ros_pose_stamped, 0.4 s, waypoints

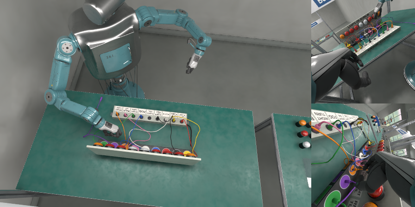R 543 -241 141, 31 -22 -93, 58 81 0, 10, tips 17 29 107, 17 65 108, 6 43 74. L 371 400 189, -17 -20 -97, -77 64 0, 10, tips 18 -29 106, 18 -65 107, 6 -44 74. Base. Camera 912 -198 1293, -35 23 -91, 49 87 3
right_pose: {position: {x: 0.5431, y: -0.2415, z: 0.1415}, orientation: {x: 0.300, y: 0.935, z: -0.057, w: 0.182}}
right_gripper: {position: 0.0096}
right_thumb: {thumb_x: 0.0175, thumb_y: 0.0293, thumb_z: 0.1067}
right_index: {index_x: 0.0175, index_y: 0.0648, index_z: 0.1081}
right_middle: {middle_x: 0.0061, middle_y: 0.0430, middle_z: 0.0743}
left_pose: {position: {x: 0.3713, y: 0.4005, z: 0.1892}, orientation: {x: 0.419, y: -0.899, z: 0.055, w: 0.118}}
left_gripper: {position: 0.0101}
left_thumb: {thumb_x: 0.0177, thumb_y: -0.0293, thumb_z: 0.1065}
left_index: {index_x: 0.0178, index_y: -0.0650, index_z: 0.1074}
left_middle: {middle_x: 0.0064, middle_y: -0.0439, middle_z: 0.0742}
base: {forward: 0.0000, left: 0.0000, turn_left: 0.000}

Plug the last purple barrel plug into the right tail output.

right_pose: {position: {x: 0.4456, y: -0.2438, z: 0.1359}, orientation: {x: 0.334, y: 0.942, z: 0.002, w: 0.003}}
right_gripper: {position: 0.0095}
right_thumb: {thumb_x: 0.0176, thumb_y: 0.0289, thumb_z: 0.1065}
right_index: {index_x: 0.0172, index_y: 0.0651, index_z: 0.1080}
right_middle: {middle_x: 0.0057, middle_y: 0.0433, middle_z: 0.0738}
left_pose: {position: {x: 0.3714, y: 0.4005, z: 0.1890}, orientation: {x: 0.419, y: -0.899, z: 0.055, w: 0.118}}
left_gripper: {position: 0.0099}
left_thumb: {thumb_x: 0.0176, thumb_y: -0.0291, thumb_z: 0.1059}
left_index: {index_x: 0.0178, index_y: -0.0648, index_z: 0.1073}
left_middle: {middle_x: 0.0064, middle_y: -0.0439, middle_z: 0.0744}
base: {forward: 0.0001, left: 0.0001, turn_left: 0.000}
